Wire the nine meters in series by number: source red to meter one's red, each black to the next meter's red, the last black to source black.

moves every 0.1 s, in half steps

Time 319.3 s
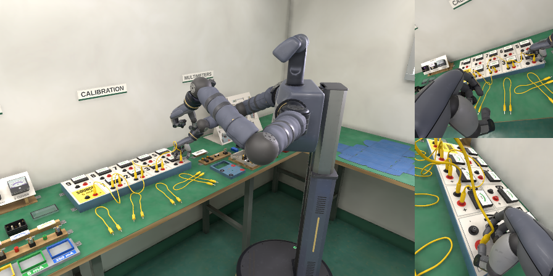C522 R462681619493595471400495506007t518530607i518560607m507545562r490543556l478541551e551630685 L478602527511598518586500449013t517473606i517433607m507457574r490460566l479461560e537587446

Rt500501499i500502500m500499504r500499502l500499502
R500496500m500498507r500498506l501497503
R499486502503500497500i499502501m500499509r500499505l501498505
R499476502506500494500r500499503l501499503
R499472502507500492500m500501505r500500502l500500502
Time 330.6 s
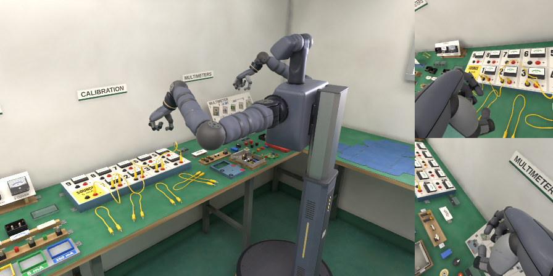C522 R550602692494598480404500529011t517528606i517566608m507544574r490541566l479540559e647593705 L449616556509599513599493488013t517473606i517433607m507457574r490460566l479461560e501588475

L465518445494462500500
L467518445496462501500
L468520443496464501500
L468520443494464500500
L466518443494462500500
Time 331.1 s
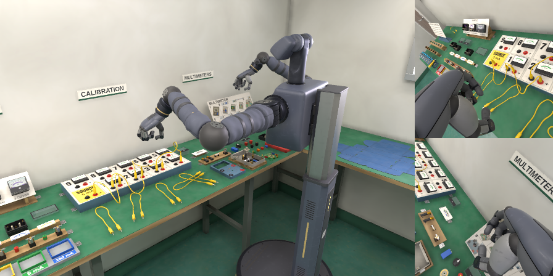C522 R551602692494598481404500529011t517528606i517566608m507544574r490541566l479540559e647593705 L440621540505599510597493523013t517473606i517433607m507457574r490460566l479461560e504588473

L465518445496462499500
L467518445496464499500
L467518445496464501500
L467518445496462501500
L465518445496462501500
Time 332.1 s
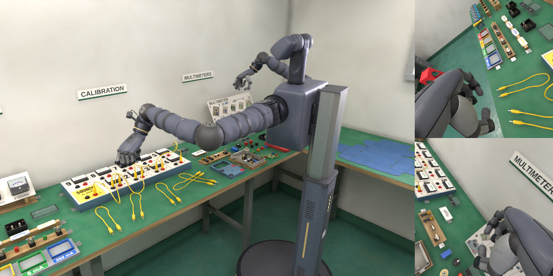C522 R550602692494598480404500529011t517528606i517566608m507544574r490541566l479540559e647593705 L422637512501600505562496578013t517473606i517433607m507457574r490460566l479461560e500590476

L475588459496472501500
L475596460496474501500
L477598461497474501500
L477596461497474501500e475516526
L477594461496474501500e470518535
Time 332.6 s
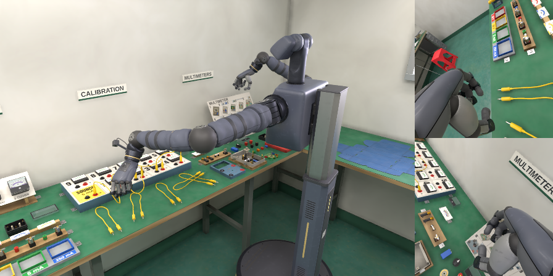C522 R550602692494598481404500529011t517528606i517566608m507544574r490541566l479540559e647593705 L416663501500600502541498591013t517473606i517433607m507457574r490460566l479461560e495594482

L476590463496476501500
L479584466498478499500
L485564474498482499500
L491542482497488501500
L496520492499494502500
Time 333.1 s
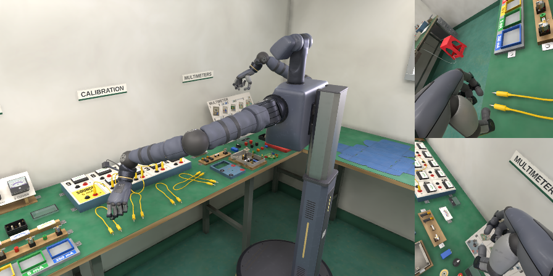C522 R550602692494598481404500529011t517528606i517566608m507544574r490541566l479540559e647593705 L411680494500600500526500597013t517473606i517433607m507457574r490460566l479461560e488601491

hold
L500498500
hold
L500502500
L501512498500498500500
L501526498500496500500
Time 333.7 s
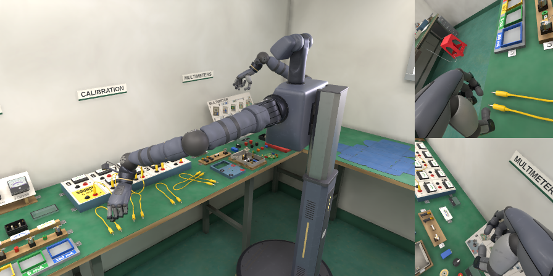C522 R550602692494598480404500529011t517528606i517566608m507544574r490541566l479540559e647593705 L411682493500600500524500597013t517473606i517433607m507457574r490460566l479461560e488602492

L501544498498494499500
L501554498498494499500
L501546498500494500500
L501534498
L501524498
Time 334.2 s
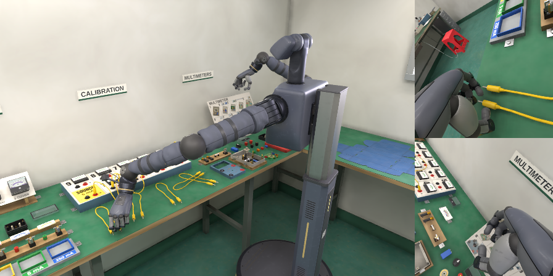C522 R550602692494598480404500529011t517528606i517566608m507544574r490541566l479540559e647593705 L412693493500600500520500598013t517473606i517433607m507457574r490460566l479461560e486608497

L500520500
L500516500
L500512500
L500506500
hold
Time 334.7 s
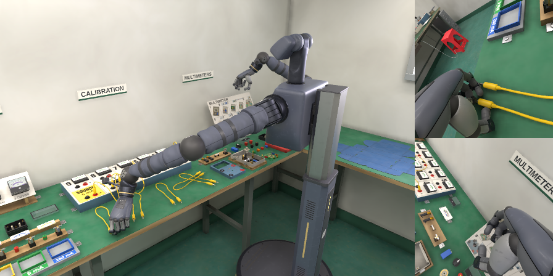C522 R550602692494598480404500529011t517528606i517566608m507544574r490541566l479540559e647593705 L411696493500600500520500598013t517473606i517433607m507457574r490460566l479461560e486610499

Lt500496500i500504500
Lt500495500
Li500504500
Li500504501
Li500504501
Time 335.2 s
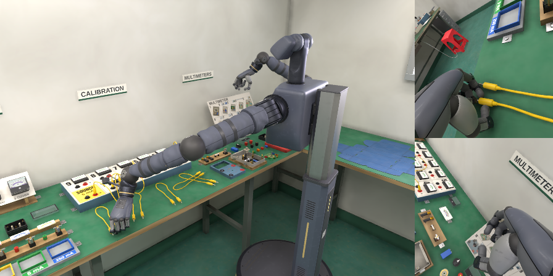C522 R550602692494598480404500529011t517528606i517566608m507544574r490541566l479540559e647593705 L412696493500600500520500598006t517468606i518438608m507457574r490460566l479461560e486610499

Lt500498500i500504500
Li500501500
Lt501494497i501507496m500500499r500500499l500500499
Lt502486492i503514491m500500497r500500497l501500497
Lt503480488i504519487
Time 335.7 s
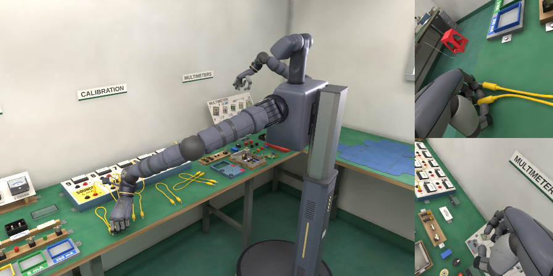C522 R550602692494598480404500529011t517528606i517566608m507544574r490541566l479540559e647593705 L411697493500600500520500598000t518464604i519443606m507457572r490460564l479461558e486610499

Li504516490m500500497r500500497l501499497
Lt503482491i504518490m500500497r500500497l501499497
Lm500500497
Lt502483490m500500497r500500497l500500498
Li504519487m500500497r500500497l500500498
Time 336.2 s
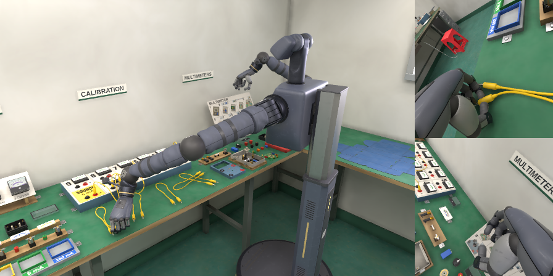C522 R550602692494598480404500529011t517528606i517566608m507544574r490541566l479540559e647593705 L412696493500600500520500598000t518463605i519443607m507456568r490460560l479460554e486610499

L500500500
L500496500m500500497r500499498l500499498
L500490500
L500476500500502500500
L500462500499504502500m500499498r499499499l500499499
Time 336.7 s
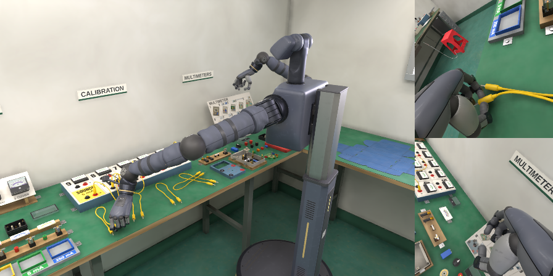C522 R550602692495598480404500529011t517528606i517566608m507544574r490541566l479540559e647593705 L411693493500600500521500598000t518463605i519443607m507456564r490459557l479459552e486608498

L501438498501510504500
L503418499502516507500
L503402499502520507500r500499499
L502394501502522507500
L500392500501524509500
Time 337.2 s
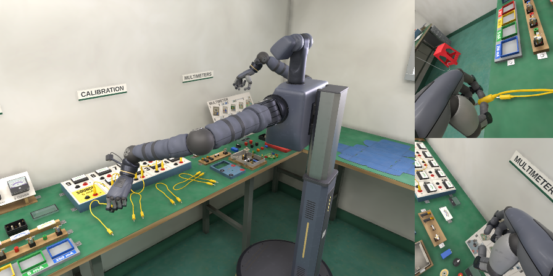C522 R550602692494598480404500529011t517528606i517566608m507544574r490541566l479540559e647593705 L412672493494600501535501594000t518463605i519443607m507455563r490458556l478459551e493597485

L502394501501524509500
L504402506503526509500
L506410508503528511500
L506420513502532513500
L508426515502534513500e543486463
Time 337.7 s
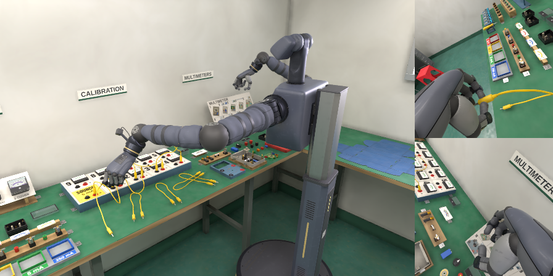C522 R550602692495598480404500529011t517528606i517566608m507544574r490541566l479540559e647593705 L412645496484599506560505580000t518463605i519443607m507455563r490458556l478459551e504589473

L507428517502536513500e545490464
L507428517502536513500e543492470
L509428518504536514500
L510430516504534514500
L508428515502534513500
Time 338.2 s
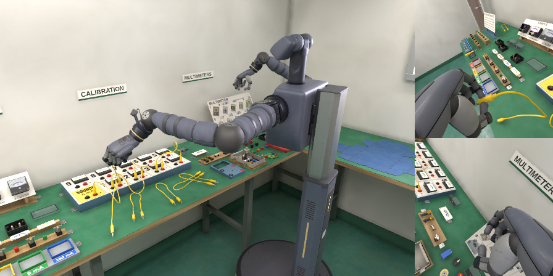C522 R550602692494598480404500529011t517528606i517566608m507544574r490541566l479540559e647593705 L414625500475596514581513557000t518463605i519443607m507455563r490458556l478459551e515586466

L507430517502536513500
L507428517504536514500
L508428515504536514500
L508428515502536513500e520510490
L507430517502534513500e513512494
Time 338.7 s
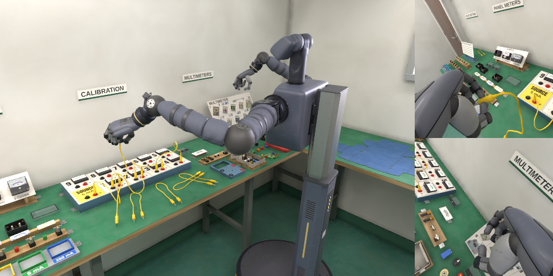C522 R551602692494598480404500529011t517528606i517566608m507544574r490541566l479540559e647593705 L416606505470592525593523528000t518463605i519443607m507455563r490458556l478459551e522586462

L507430519504534514500
L508432521504536514500
L512434529502536513500
L516438536502536513500
L518442543502536513500
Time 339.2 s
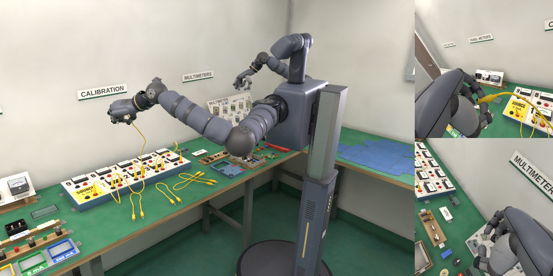C522 R550602692494598481404500529011t517528606i517566608m507544574r490541566l479540559e647593705 L419590512469588536594533501000t518463605i519443607m507455563r490458556l478459551e523588462

L516444547504536514500
L516446547504536514500
L518446548502536513500
L518444550502536513500
L518444550502534513500
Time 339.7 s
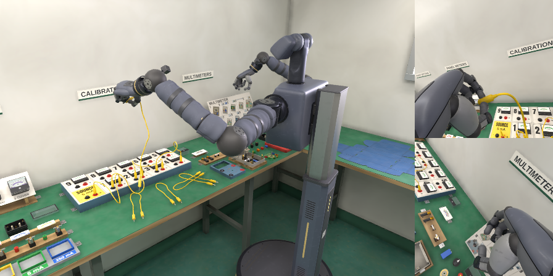C522 R550602692494598481404500529011t517528606i517566608m507544574r490541566l479540559e647593705 L424573527473583549583546469000t518463605i519443607m507455563r490458556l478459551e517589464

L518446550504534514500
L520446550504534514500
L521450559503530511500
L524454569501526509500
L528462583500518506500
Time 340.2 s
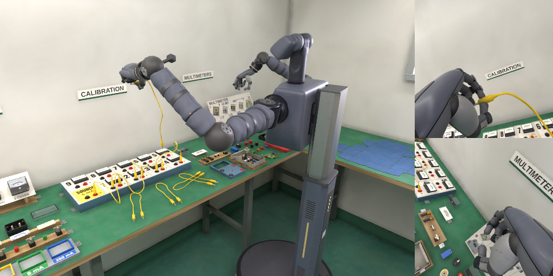C522 R550602692494598481404500529011t517528606i517566608m507544574r490541566l479540559e647593705 L430560543479579557567555449000t518463605i519443607m507455563r490458556l478459551e508588470

L534466591501512504500
L536468598501510504500
L536468598503510503500
L536468598503510503500
L536468598501508503500
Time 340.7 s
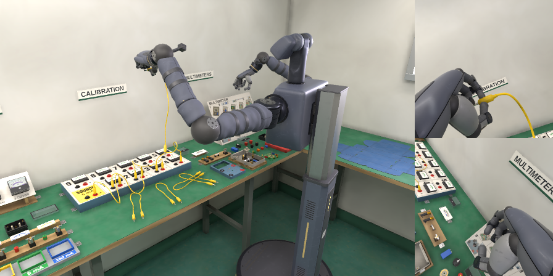C522 R550602692494598481404500529011t517528606i517566608m507544574r490541566l479540559e647593705 L439552569481578560560557444000t518463605i519443607m507455563r490458556l478459551e497585480

L538470598501508504500
L538470598501508504500
L536470598501510504500e460476561
L536468598501510503500e463472564
L536468598501508503500e466470567
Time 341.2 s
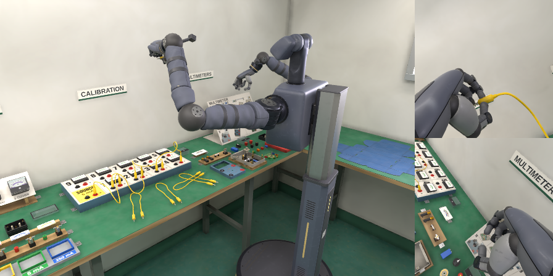C522 R550603692495598481404500529011t517528606i517566608m507544574r490541566l479540559e647593705 L448544592484577561554559440000t518463605i519443607m507455563r490458556l478459551e486580495

L536470598501508504500e469468570
L536468598501510504500e472470575
L536468598501510503500e478468577
L536468598503508503500t502483491i504519486r500499499
L536470598503508505500
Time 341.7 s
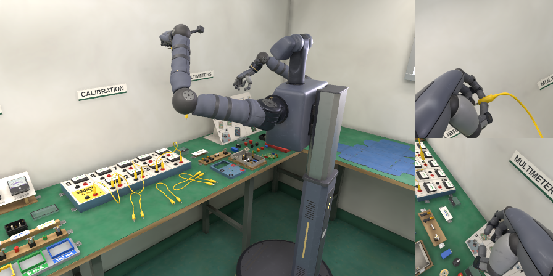C522 R550603692495598481404500529011t517528606i517566608m507544574r490541566l479540559e647593705 L459535621487576563546561436000t518463605i519443607m507455563r490458556l478459551e479571516

L536470598501508504500
L536470598501508504500
L535470593501508503500e504464579
L532472584501508503500e509466570
L524478564501506503500
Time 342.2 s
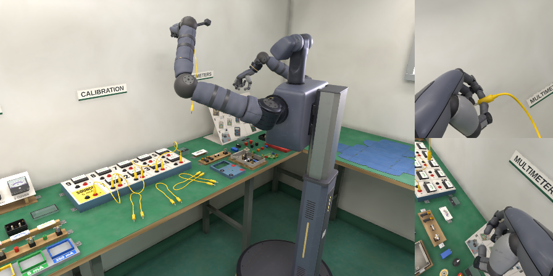C522 R550602692494598481404500529011t517528606i517566608m507544574r490541566l479540559e647593705 L467528644489576564540562433000t518463605i519443607m507455563r490457556l478459551e479562538

L516486541501504503500
L507494519
hold
hold
hold
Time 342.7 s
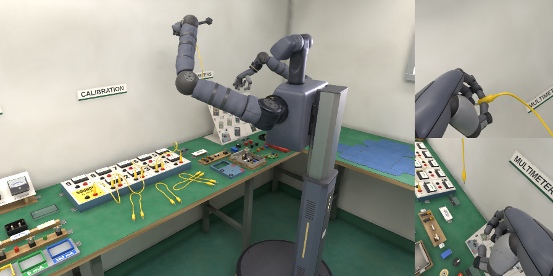C522 R550602692494598481404500529011t517528606i517566608m507544574r490541566l479540559e647593705 L469526650489576564538563432000t518463605i519443607m507455563r490457556l478459551e480560543

hold
hold
hold
B500500507
B500500521
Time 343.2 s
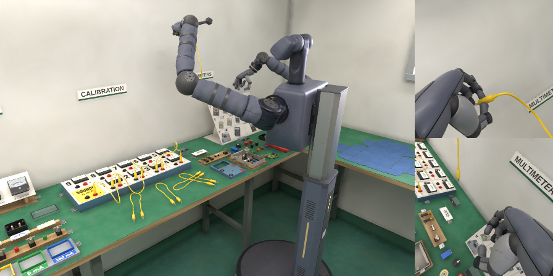C522 R549603692495598480404500528011t517528606i517566608m507544574r490541566l479540559e646593705 L468526648489576564539563433000t518463605i519443607m507455563r490457556l478459551e480560542

R499500497 L499498497 B500500539
R496500494 B500500554
L494500492 B500500564
B500500568
L501500496 B500500566
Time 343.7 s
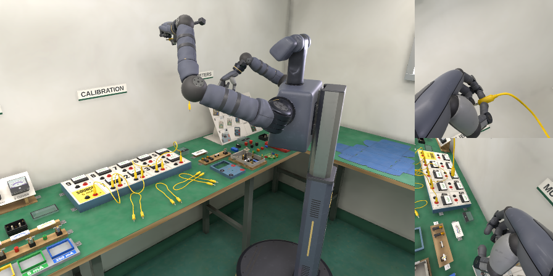C522 R524603676499598480400501507011t517528606i517566608m507544574r490541566l479540559e619593711 L454526617475576560552563443000t518463605i519443607m507455563r490457556l478459551e487560518

R502498501 B500500558
B500500546
B500500530
L501500504 B500500513
R503500505 L502500507
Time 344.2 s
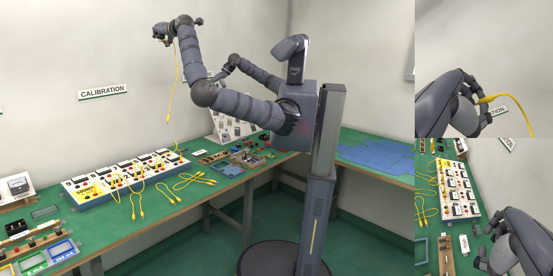C522 R512602665502598480400501494011t517528606i517566608m507544574r490541566l479540559e597593711 L450526597468576557559563449000t518463605i519443607m507455563r490457556l478459551e496560501

hold
hold
hold
hold
hold
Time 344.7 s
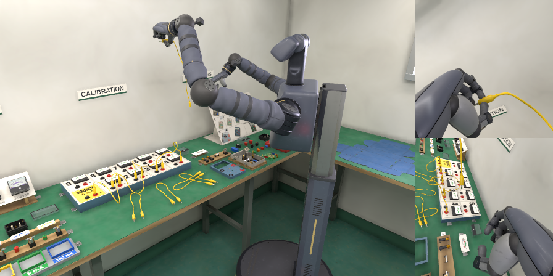C522 R512602666501598480400500495011t517528606i517566608m507544574r490541566l479540559e598593711 L450526599468576557559563449000t518463605i519443607m507455563r490457556l478459551e496560502

hold
hold
hold
R499500497 L502500501
R488500490498500499500 L504500506
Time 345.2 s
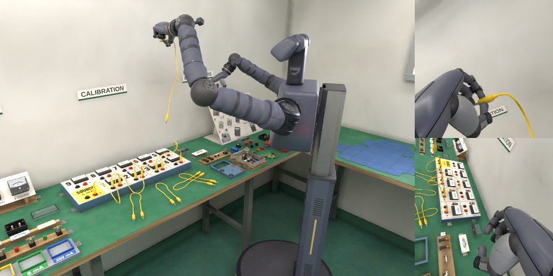C522 R512602666501598480400500495011t517528606i517566608m507544574r490541566l479540559e598593711 L450526599468576557559563449000t518463605i519443607m507455563r490457556l478459551e496560502

R476502484496502501500 L508498513
R455506471491504501500 L510498516
R440508458487504500500 L510500516
R428508450485506500500
R423508446485506501500 L499500502502500501500
